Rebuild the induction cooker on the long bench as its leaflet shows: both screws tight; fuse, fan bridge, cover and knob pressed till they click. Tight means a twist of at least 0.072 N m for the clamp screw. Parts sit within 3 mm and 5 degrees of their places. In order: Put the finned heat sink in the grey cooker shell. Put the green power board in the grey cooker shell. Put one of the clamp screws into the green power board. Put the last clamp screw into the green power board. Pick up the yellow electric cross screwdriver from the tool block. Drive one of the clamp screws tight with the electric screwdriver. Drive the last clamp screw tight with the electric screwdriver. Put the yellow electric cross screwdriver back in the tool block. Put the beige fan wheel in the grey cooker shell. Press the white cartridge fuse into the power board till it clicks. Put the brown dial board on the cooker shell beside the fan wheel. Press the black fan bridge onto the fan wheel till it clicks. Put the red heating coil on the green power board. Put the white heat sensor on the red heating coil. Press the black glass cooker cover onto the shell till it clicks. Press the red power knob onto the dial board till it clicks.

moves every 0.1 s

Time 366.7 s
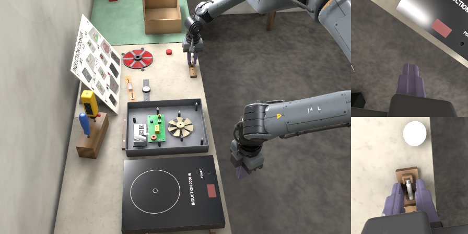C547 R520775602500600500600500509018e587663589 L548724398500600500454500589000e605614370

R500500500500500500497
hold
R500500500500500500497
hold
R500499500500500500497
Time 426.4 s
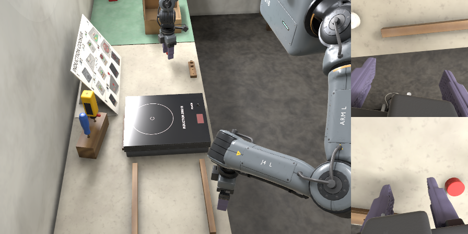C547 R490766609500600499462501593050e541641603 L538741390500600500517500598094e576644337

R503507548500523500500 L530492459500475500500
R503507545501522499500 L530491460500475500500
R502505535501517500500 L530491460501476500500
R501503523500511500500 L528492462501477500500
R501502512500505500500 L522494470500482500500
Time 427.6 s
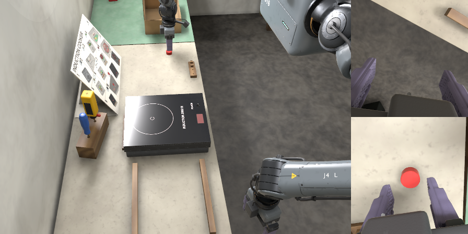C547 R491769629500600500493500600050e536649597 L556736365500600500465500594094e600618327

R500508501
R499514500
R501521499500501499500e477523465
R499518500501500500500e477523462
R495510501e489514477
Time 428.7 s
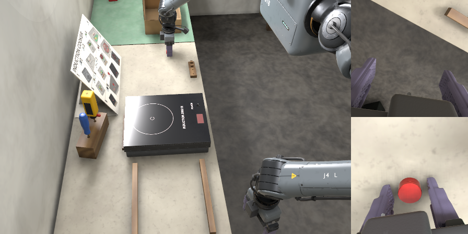C547 R491778629500600500493500600050e527659582 L556736365500600500465500594094e600618327

R500500500500500500460
R500500500500500500460
R500500500500500500466
hold
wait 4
R503494498e510486522
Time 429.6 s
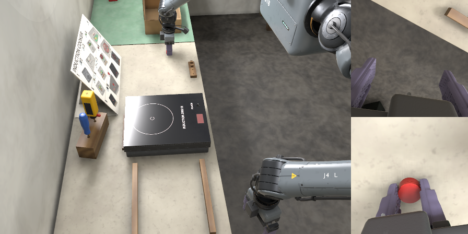C547 R491778629500600500493500600031e527659582 L556736365500600500465500594094e600618327

R503487494e519473541
R503484486500500500500
R506488472
R508490462
R511488456
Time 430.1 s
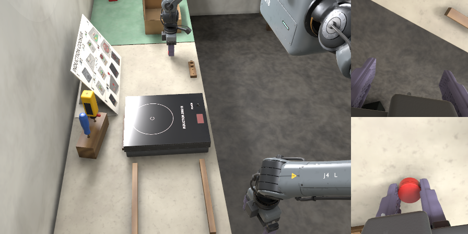C547 R494772618500600501494499600031e540645601 L556736365500600500465500594094e600618327

R512487451
R513488448
R514488447
R514488448
R513488449
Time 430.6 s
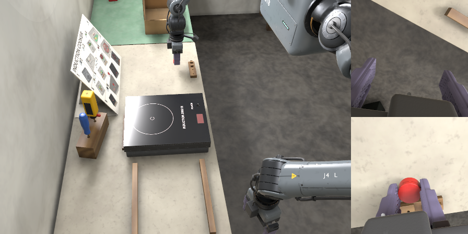C547 R502765590500600501494499600031e546637607 L556736365500600500465500594094e600618327

R513488449
R513488448
R514488448
R514488448
R513488449
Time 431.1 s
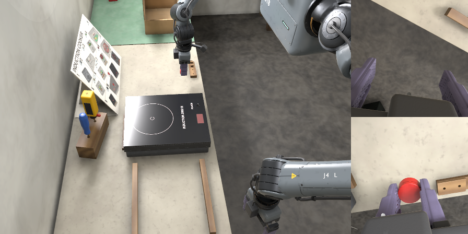C547 R509758561500600500494500600031e545640606 L556736365500600500465500594094e600618327

R513488449e491515489
R513487449
R513487449
R514488449
R513488449
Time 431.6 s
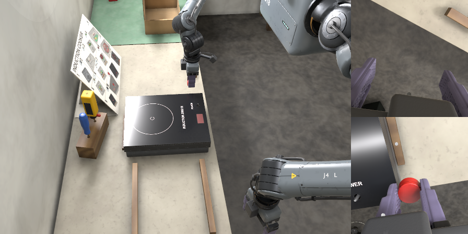C547 R517751533500600500494500600031e540651598 L556736365500600500465500594094e600618327

R513488450
R512489453e482526466
R509492464e480517471
R505494477e482507480
R503497490e490502490
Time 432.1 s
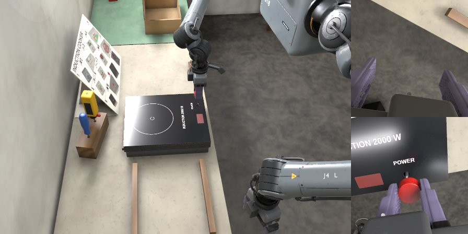C547 R522746511500600500494500600031e531662583 L556736365500600500465500594094e600618327

hold
hold
R500500500
R500501500
R500507500
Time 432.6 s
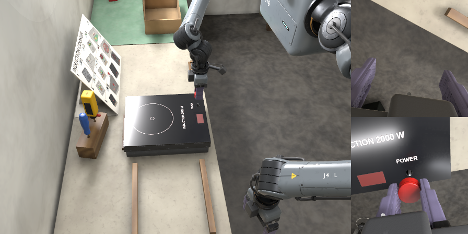C547 R522746511500600500494500600031e531662582 L556736365500600500465500594094e600618327

R501513500
R501518500
R501520500500500499500
R501517501
R500514501
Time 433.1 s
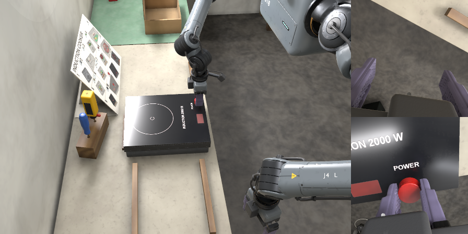C547 R523755511501600500494500600031e533664582 L556736365500600500465500594094e600618327

R500511500
R500508500
R500507499
R500507500
R500507500
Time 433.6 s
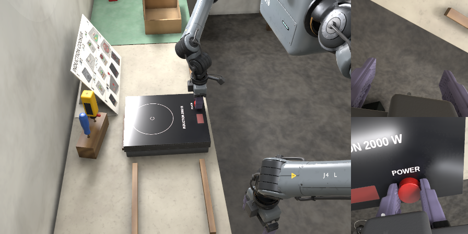C547 R523759511501600500494500600031e534665581 L556736365500600500465500594094e600618327

R501509500
hold
R501509500
hold
hold
R502507500500500500513
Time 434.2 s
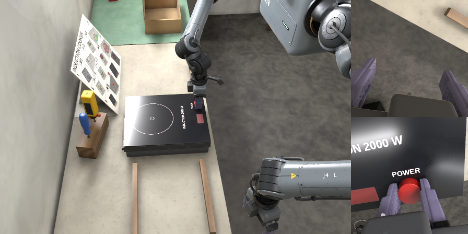C547 R522759511501600500493500600031e535665581 L556736365500600500465500594094e600618327

R502506500
R502504500
R502502500
R502500500
hold
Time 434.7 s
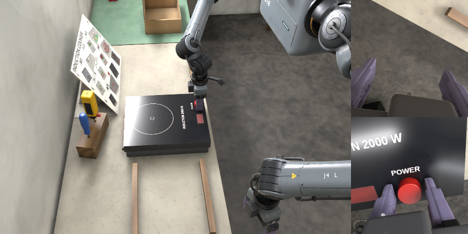C547 R523760511501600500493500600044e535665581 L556736365500600500465500594094e600618327

hold
hold
hold
R499492500
R500483500500500500540
R503473500500500500540
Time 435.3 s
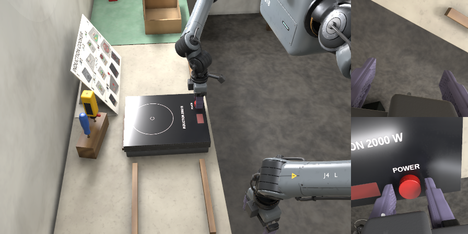C547 R523756511501600500493500600044e534664582 L556736365500600500465500594094e600618327

R507466500500500500540e490491502
R514465501500500500540e485487502
R520469502501500499540e483486502
R520477502501500499500e484487499
R515485501e487490499 L500500500
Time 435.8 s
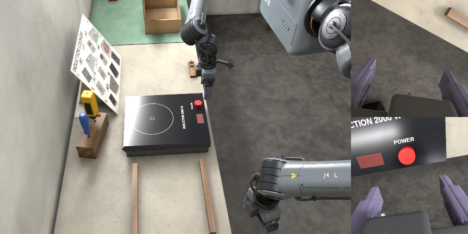C547 R531739511501600500493500600084e527658583 L556736365500600500465500594094e600618327

R508493501e492495499
hold
hold
hold
hold
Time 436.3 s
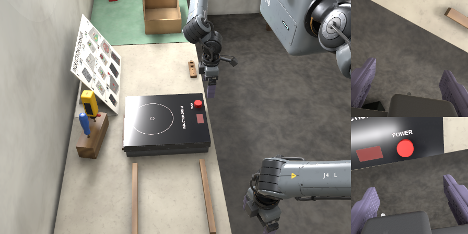C547 R533737511501600500493500600094e525656583 L556736365500600500465500594094e600618327

hold
hold
hold
hold
hold
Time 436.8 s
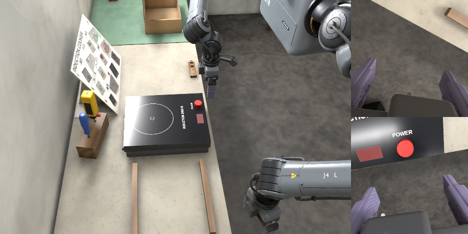C547 R533737511501600500493500600094e525656583 L556736365500600500465500594094e600618327

done
